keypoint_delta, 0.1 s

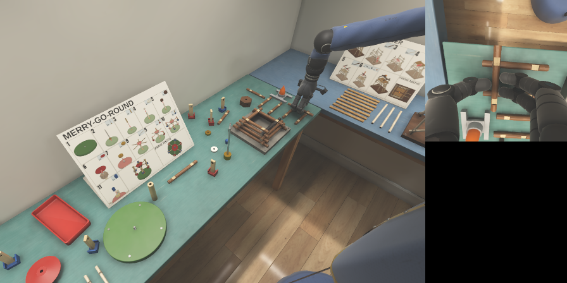R 456 764 960, 0 100 0, -68 0 -73, 14, tips 0 -21 159, 15 16 160, -15 16 160. Base. Camera 783, 1 72 69, 100 -1 0

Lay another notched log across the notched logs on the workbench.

R499474499513500514489500488t500493500i500510500m500510500 B500500500
